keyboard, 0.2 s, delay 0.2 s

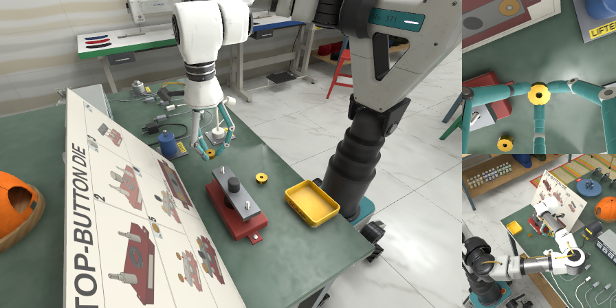R -64 387 456, 0 100 -1, 39 0 92, 24, tips 0 -18 198, 16 9 199, -15 10 199. Base. Camera 444, -1 65 76, 100 2 0

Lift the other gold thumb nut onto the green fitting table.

> f7 w1 e1 x15 thumb 0 -11 4 index 15 8 7 middle -16 9 6
